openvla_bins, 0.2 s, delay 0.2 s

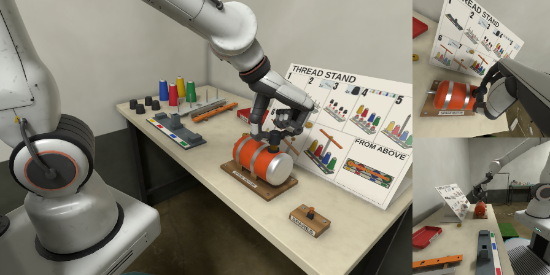R 174 9 621, 1 89 45, 97 -12 21, 10, tips 26 44 154, 25 87 157, 9 64 89, -15 61 79, -31 59 72. Base. Camera 431, -1 -89 -46

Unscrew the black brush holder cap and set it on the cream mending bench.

129 128 128 127 105 116 0 128 128 128 128 128 128 128 128 128 128 128 128 128 128 128 128 128 128
